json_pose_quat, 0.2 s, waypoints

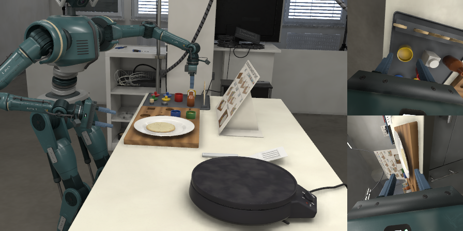R 362 -197 921, 83 51 -24, -20 -12 -97, 50. L 442 523 931, 0 0 -100, 34 -94 0, 63. Base. Camera 1208 -1494 1432, -38 87 -30, 91 41 3
{"right": {"position": [0.362, -0.197, 0.921], "rotation": [0.541, -0.686, 0.384, -0.299], "gripper": 0.050}, "left": {"position": [0.442, 0.523, 0.931], "rotation": [0.002, -0.985, -0.171, 0.001], "gripper": 0.063}, "base": [0.000, 0.000, 0.000]}

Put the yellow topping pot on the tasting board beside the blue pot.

{"right": {"rotation": [0.541, -0.686, 0.384, -0.300]}, "left": {"position": [0.442, 0.523, 0.928]}}
